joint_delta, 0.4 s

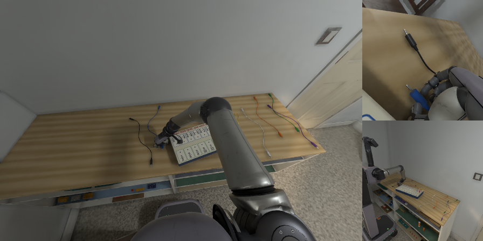R joints 100 0 24 75 25 -32 -117, 466 59 -2, 0 0 -100, -18 98 0, 9, tips 14 24 90, 15 55 91, 6 37 62, -8 34 55. Torso joints 788. Base. Head -8 52. Camera 126 -11 673, 61 -9 -79, -14 -99 0

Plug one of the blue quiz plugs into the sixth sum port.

R501500500499499499501494t500502500i500494500m500500500r500500500 B500500500
